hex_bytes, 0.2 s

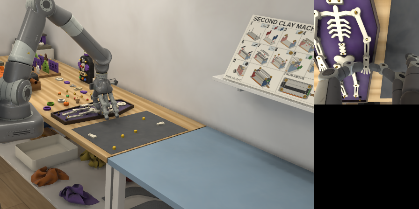R -240 750 1955, 0 100 0, 63 0 -78, 13, tips 0 -20 158, 30 111 168, 0 16 160, -30 111 167. Base. Camera 786, 3 34 94, 100 -7 0

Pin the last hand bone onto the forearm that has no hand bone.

8017FF82F800800800FFF800800800800800800800800800800800800800800800
